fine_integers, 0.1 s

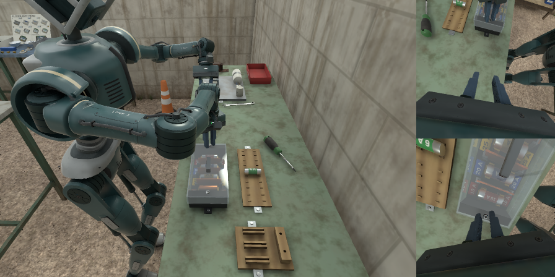R 412 -14 74, -1 0 -100, -84 -54 1, 18. L 393 234 153, 0 -57 -82, -100 0 0, 30. Camera 437 -706 623, -3 80 -61, 100 3 -2
41231,-1423,7412,27499,-15057,-53,1751,39320,23396,15332,18748,-18836,5873,3039

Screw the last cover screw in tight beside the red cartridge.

41202,-1404,7206,30419,-7559,-26,1752,39326,23404,15323,18748,-18834,5873,3039
